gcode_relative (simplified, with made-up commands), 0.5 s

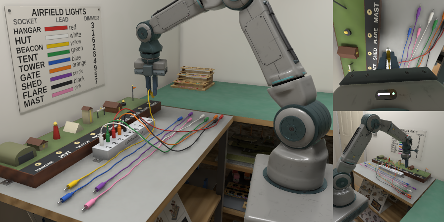R 563 -215 125, 1 -14 -99, -100 -10 0, 11. Base. Camera 138 847 426, 31 -90 -31, -94 -33 0

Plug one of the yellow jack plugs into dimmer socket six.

G91 G1 X38.2 Y76.4 Z25.4 A25.7 B2.7 C8.2 S0.0
